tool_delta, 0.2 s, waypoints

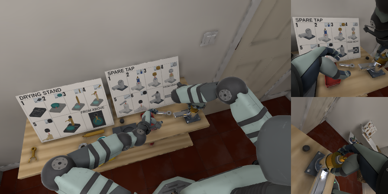R 256 804 472, -1 100 1, 100 1 3, 43, tips 7 12 104, 22 67 105, 6 68 105, -8 36 46. L 45 745 382, 70 65 30, 39 -1 -92, 49, tips 13 -8 104, 20 -70 105, 5 -70 105, -8 -34 55. Base. Camera 909, -2 83 56, 100 3 0

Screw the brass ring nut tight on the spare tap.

R499501500500499501485t511523496i497488498m499492499r500500500 L500500500500500500501t500500500i500500500m500500500r500500500 B500500500
